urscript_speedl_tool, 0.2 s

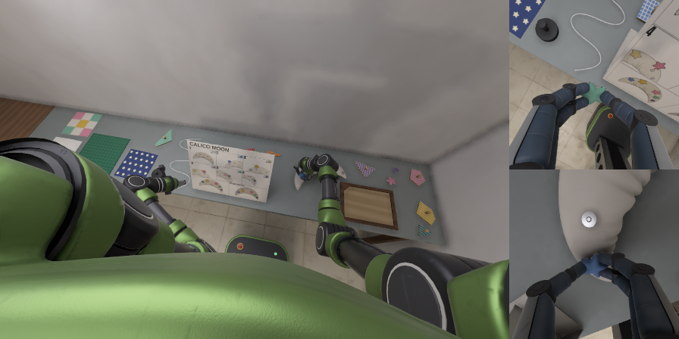R 263 933 420, 0 100 2, 75 2 -66, 14, tips 0 -18 143, 12 13 146, -12 13 145. L -369 813 315, -8 93 35, 97 0 23, 14, tips 0 17 146, 12 -15 146, -12 -14 146. Base. Head 11 64. Camera 985, 0 90 44, 100 0 0

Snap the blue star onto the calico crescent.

speedl(in_tool([0.000, 0.000, -0.030, 0.00, 0.00, 0.00]), a=5) # right
rq_move(254) # right
set_thumb([0.000, 0.000, 0.000]) # right
set_index([0.000, 0.000, 0.000]) # right
set_middle([0.000, 0.000, 0.000]) # right
speedl(in_tool([0.000, 0.000, 0.000, 0.00, 0.00, 0.00]), a=5) # left
rq_move(255) # left
set_thumb([0.000, 0.000, 0.000]) # left
set_index([0.000, 0.000, 0.000]) # left
set_middle([0.000, 0.000, 0.000]) # left
set_base([0.000, 0.000, 0.00])
set_head([0.00, 0.00])
